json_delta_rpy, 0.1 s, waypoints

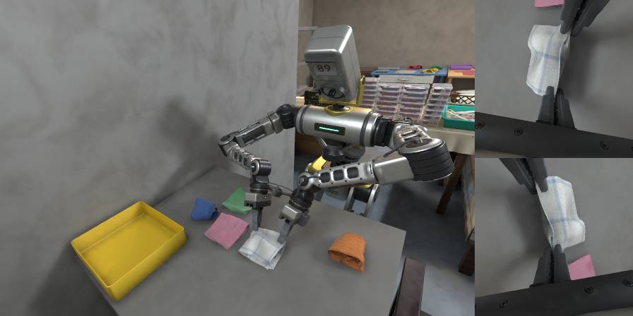R 483 -73 46, 47 23 -85, 86 7 50, 3. L 475 27 47, 51 -15 -85, -86 -7 -50, 3. Base. Camera 943 330 637, -63 -63 -45, -68 73 -8

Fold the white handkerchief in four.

{"right": {"position": {"x": -12.7, "y": -2.4, "z": -11.0}, "rotation": {"roll": -0.7, "pitch": 4.1, "yaw": -0.1}}, "left": {"position": {"x": -14.1, "y": 1.0, "z": -11.2}, "rotation": {"roll": 0.1, "pitch": 4.2, "yaw": -0.2}}}
